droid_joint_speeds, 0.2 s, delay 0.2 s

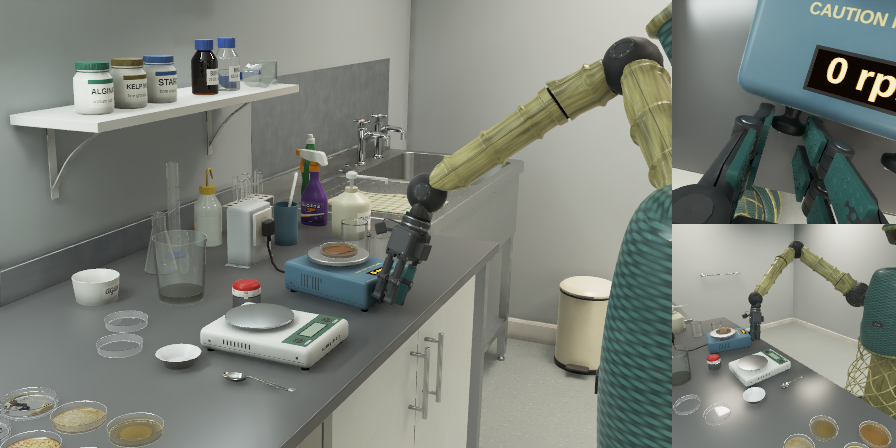R joints 151 50 1 105 -40 -36 16, 707 -484 45, 23 26 -94, -21 -93 -31, 29. Torso joints 616. Camera 57 1207 671, 41 -88 -25, -91 -42 1

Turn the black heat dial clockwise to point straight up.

[-0.07, 0.46, 0.24, -0.14, 0.27, -0.22, -0.32, 0.81, 0.000]
